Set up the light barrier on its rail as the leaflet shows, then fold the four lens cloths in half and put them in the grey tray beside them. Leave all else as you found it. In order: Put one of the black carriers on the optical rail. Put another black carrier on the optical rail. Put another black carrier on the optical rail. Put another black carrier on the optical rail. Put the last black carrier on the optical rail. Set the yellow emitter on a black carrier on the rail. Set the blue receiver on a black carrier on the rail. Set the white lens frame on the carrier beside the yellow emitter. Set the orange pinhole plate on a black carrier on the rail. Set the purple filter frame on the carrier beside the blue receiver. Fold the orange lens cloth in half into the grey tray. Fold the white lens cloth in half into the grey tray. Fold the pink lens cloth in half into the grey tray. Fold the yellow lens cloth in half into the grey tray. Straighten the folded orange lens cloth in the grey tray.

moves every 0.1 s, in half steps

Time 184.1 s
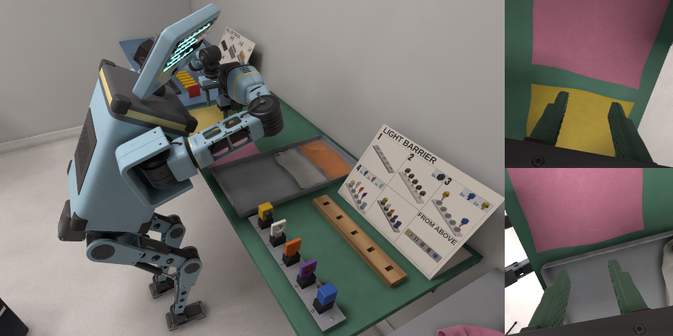C539 R476666526500600500590500543043e508617455 L454668572500600500410500457046e393632616

hold
hold
hold
R500506500 L500506500
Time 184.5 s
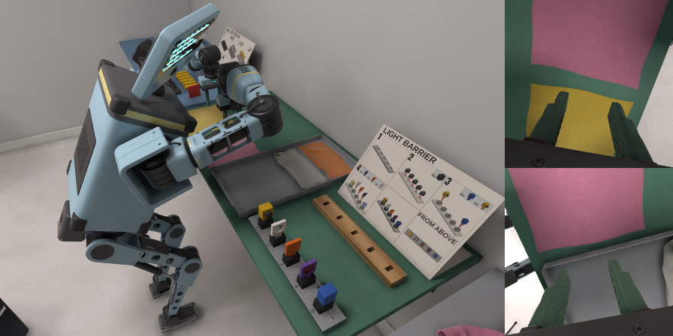C539 R476666526500600501590500543043e508617455 L454667572500600500410500457046e393632616

R500514500 L500514500
R500528500 L502528500
R502540500 L502540500
R502554500 L502552500
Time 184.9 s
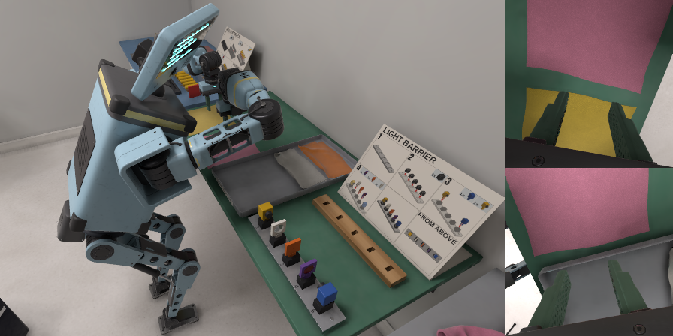C539 R476673526500600500590500543043e509620456 L454675572500600500410500457046e393635617

R502562500498502500500 L502560500500500502500
R500564500 L502564500
R500564500 L504564497498502500500
R500564500 L502564500
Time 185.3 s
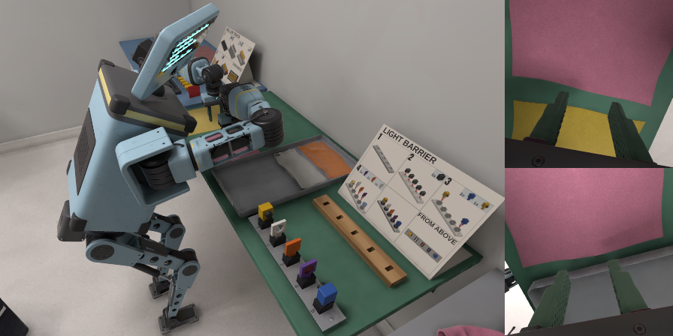C539 R476687526500600499590501543043e510627457 L454689572499600499409499458046e392641617

R500564500 L500564500500500500500e498520498
R500564500 L500564500
R500564500 L502562500
R500556500 L500554500
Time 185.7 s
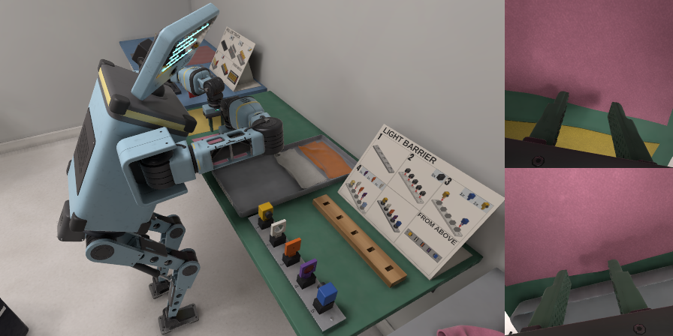C539 R476701526499600500590501543043e510635457 L454703572499600499410499457046e391647617

R500544500 L500544500
R500530500 L500532500
R500520498 L500518500
L500508500
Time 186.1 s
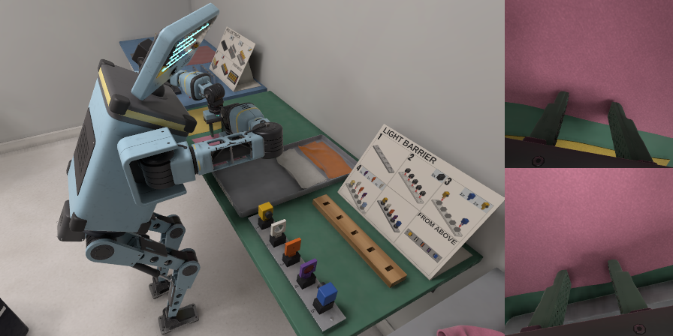C539 R476707526499600500591501543043e510639458 L454708572499600499410499457046e391650616

R500502500
Re500492500
hold
hold
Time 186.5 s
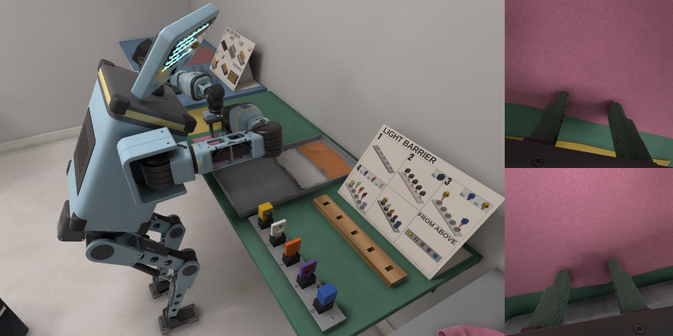C539 R476707526499600500591501542043e510638458 L454709572499600499410499457046e391650616

hold
R500502500 L500502500
R500506500 L500504500
R500508500 L500506500
R500506500 L500506500
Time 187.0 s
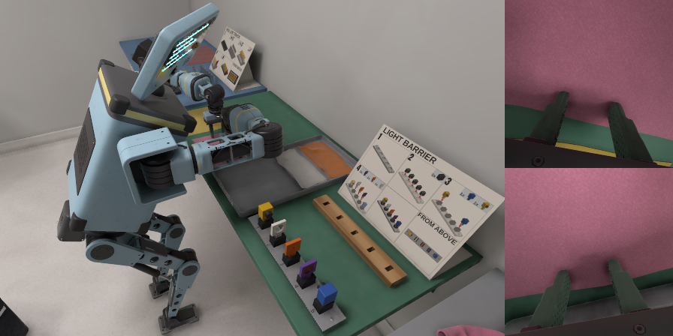C539 R476708526499600500591501543043e510639458 L454710572499600499410499457046e391650616

R500506500 L500506500
R500506500 L500506500500500500497
R500508500 L500506500
hold
R500506500
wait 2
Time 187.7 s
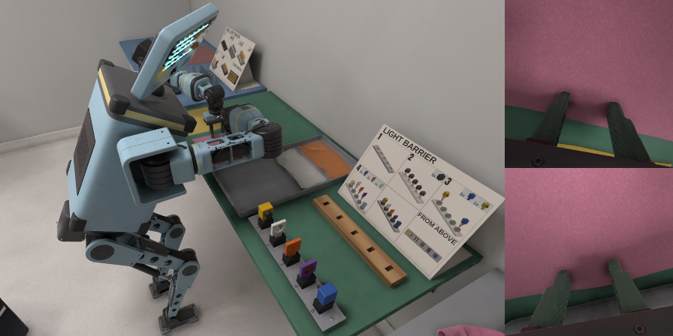C539 R476708526499600500591501543043e510639458 L454710572499600500410499457043e391650616

R500506500500500500492 L500506500500500500492
hold
R502506500500500500494 L500506500500500500492
hold
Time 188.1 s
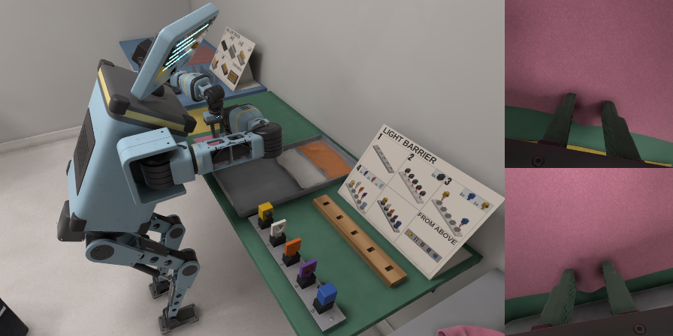C539 R476708526499600500590500543031e510639458 L454710571499600500410499457031e391650616

hold
hold
R500506500498500500495 L500506502500500500495
hold
R500506500500500500500
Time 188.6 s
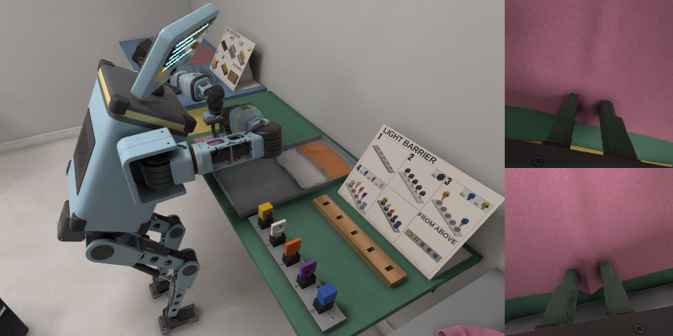C539 R476708526499600500590501543026e510639458 L454710571499600500410499457026e391650616

hold
R500506500500500500493 L500506500498500500494
hold
hold
R502508500
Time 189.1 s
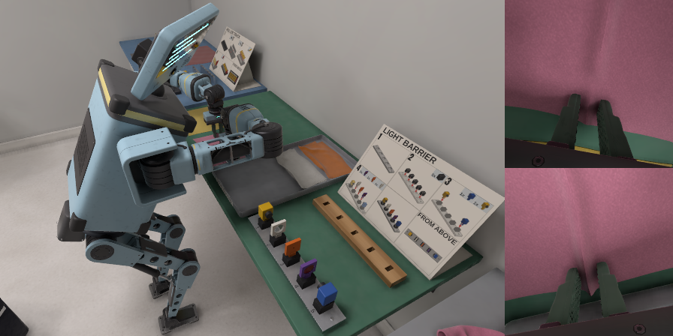C539 R476708526500600500590500543020e510639458 L454710571499600499410499457021e391650616

R502506500500500500495 L500506500500500502494
hold
hold
L498506500500500500500
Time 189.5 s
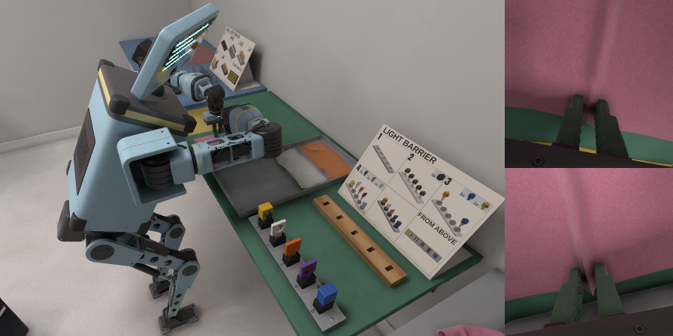C539 R476708526500600500590500543016e510639458 L455710571499600500410499457015e392651616

R500508500500500500494 L498506500500500500495
hold
R500506500
hold
R502506500498500500497 L498506500500500502496
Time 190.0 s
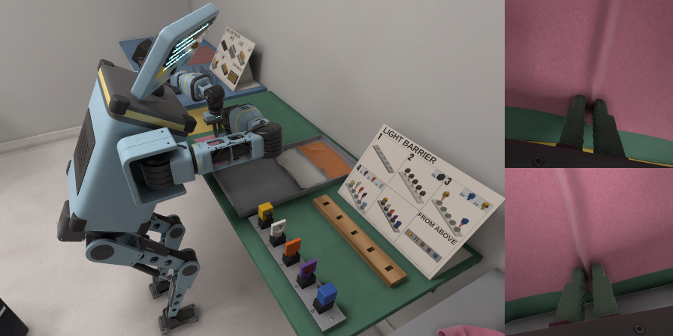C539 R476708526500600500590500543010e510639458 L455710571500600500410500457011e391650616

hold
R502506500500500500503 L498506500500500502504
hold
R502508500500500500495 L498506500498500500495
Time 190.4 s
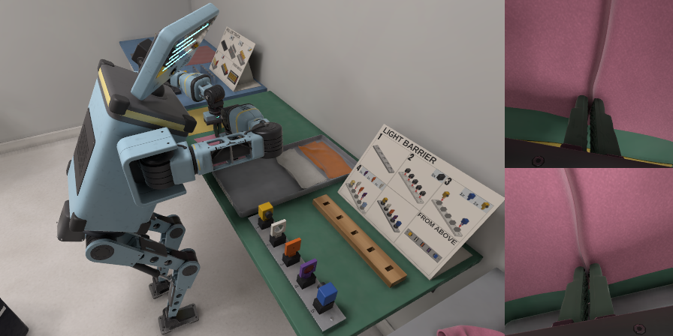C539 R476708526499600500590501543005e510639458 L454710571499600500410499457006e392651616

hold
R502506500
hold
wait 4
R502500500 L498500500
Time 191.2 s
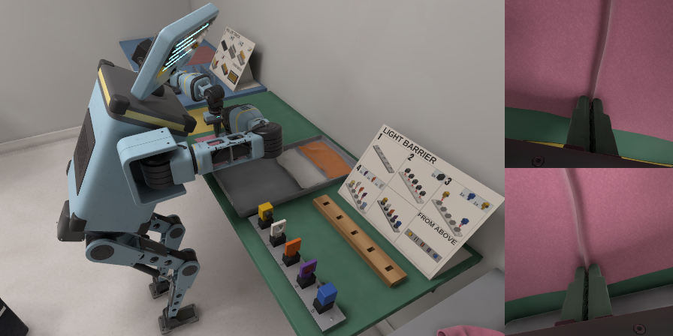C539 R476708526499600500590501543002e510639458 L454710571500600499410499457003e391651616

R502492500 L498492500
R500474500 L500476500
R500458500 L500458500
R500446500 L500446500
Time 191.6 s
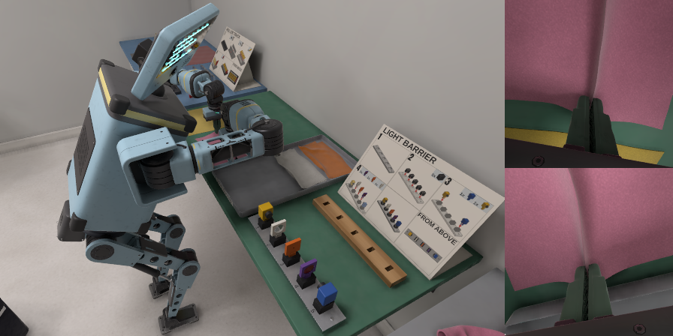C539 R476702526500600500590500543002e510637458 L454703571499600499410499457003e391649616

R498442500 L500442500
R498440500 L500442500
R500444502500502500500 L500444500502500500500
R500446500 L500446500
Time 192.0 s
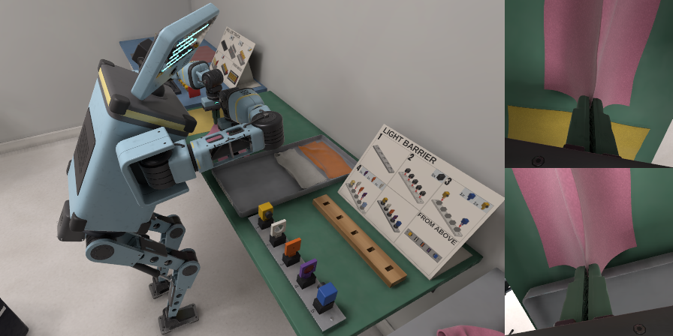C539 R476689526500600500591500542002e510630457 L454690572500600500410500457003e392644617

R502446500500500498500 L502446498
R508448497 L507448495500500498500
R513446492501500496500 L513448490501500496500e516472498
R526448484503500493500 L524448482503498493500
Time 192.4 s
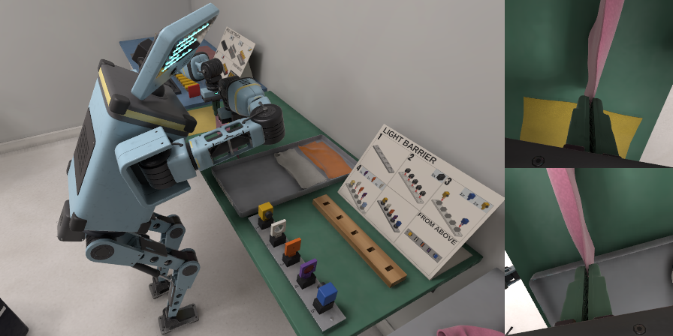C539 R478677525503600501590497542002e510623455 L456679570502600501410502457003e394639616

R535450476505498491500 L535450474505498491500
R542458469504498489500 L542458469506498489500
R544470469504498489500 L543470467506498489500
R544484469504498489500 L542484469506498489500
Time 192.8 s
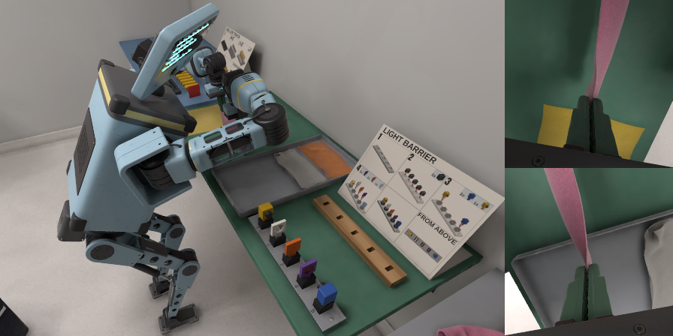C539 R487669518510599505589488544002e512618446 L465671563510599505411511456003e404634613

R542494471504498489500e509490456 L540494470506500489500
R542498471504498489500e509492454 L540500470504500489500
R542500469504498489500e509498454 L540500470504498487500
R542502469506498489500e509498450 L540500470506498487500
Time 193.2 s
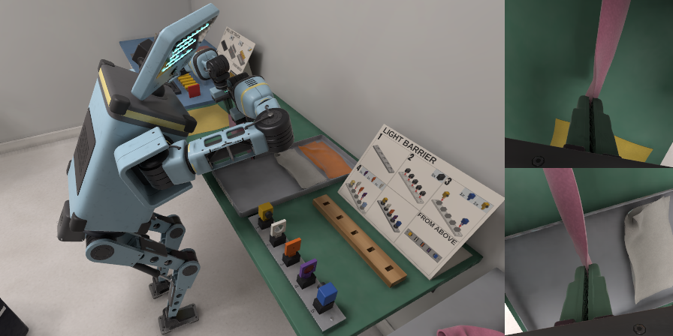C539 R496669512518598509587480544002e514617436 L474670556518598509413520456003e414633609

R542500467506498489500e507502452 L542500467506500489500
R543498467506500487500e507504450 L543500467506500489500
R545500467504500487500e506506448 L543502467506498489500
R547502466504498489500e504506447 L545502465506498487500
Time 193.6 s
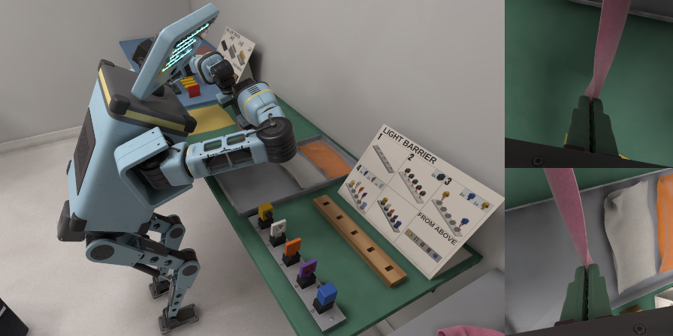C539 R506669505527595513585470544002e515618425 L483671549526596514415529456003e423632604

R547502464506498489500 L545502465506500487500
R547502462506500487500 L545502465506500489500
R547502462506500487500 L547502462506500489500
R549504462506498489500 L549502460506498487500e541492463
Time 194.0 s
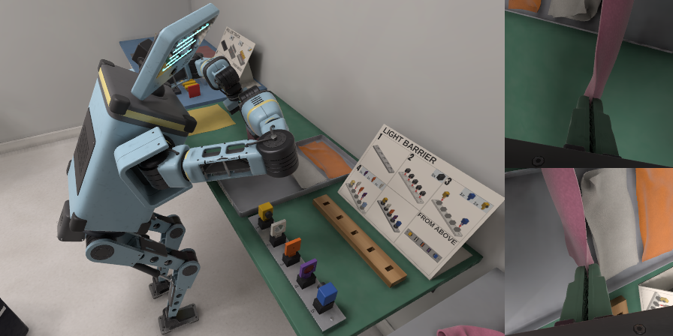C539 R516669496536592518581460543002e515620413 L493671541534592519418539457003e433632596

R551504462506498489500 L549504460506498487500e539490462
R550506460506500487500 L550504460506500487500
R550506458506500487500 L550506460506500487500
R552508458506498487500 L552508460506500487500
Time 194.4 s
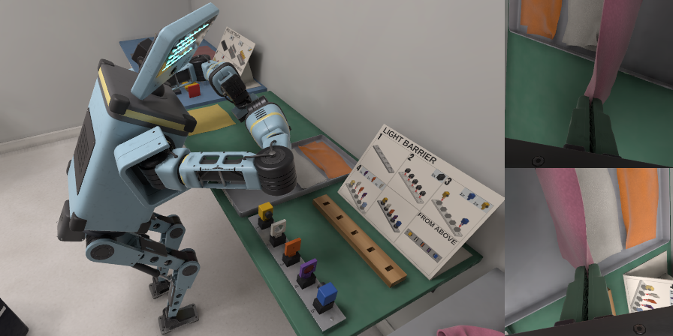C539 R528670487544587522577451541002e513623400 L504672532542588523423548459003e441630587

R554506457508498487500 L552506458508500487500
R547506460506500489500 L547506462506500487500
R538506468504500489500 L538506468504500489500
R527504480503500491500 L527506480505500491500
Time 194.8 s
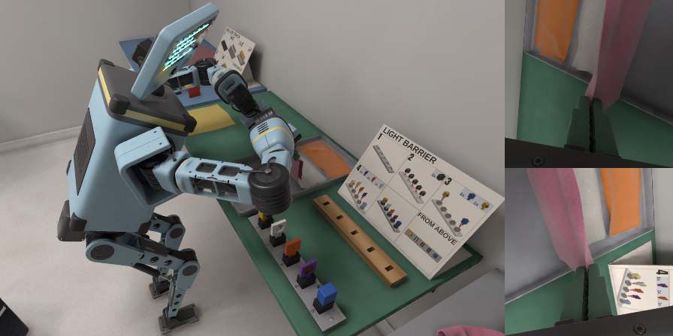C539 R537672480551582526572443539002e510628389 L514674524549583527427556461003e448631578

R516504487503500495500 L516502487
R509502493 L507500495
R502500498 L502500498
hold
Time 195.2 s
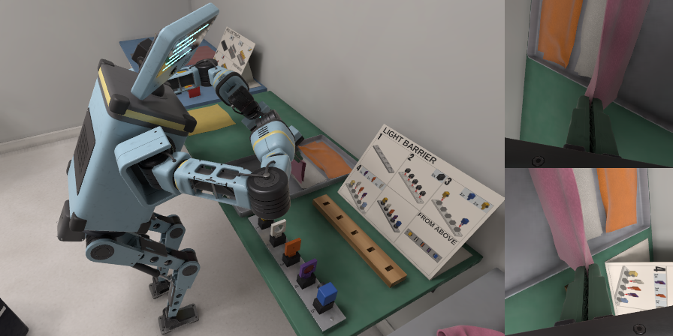C539 R539672478552581528571442539002e509629386 L515674522551582527428558461003e449631575

hold
hold
hold
hold
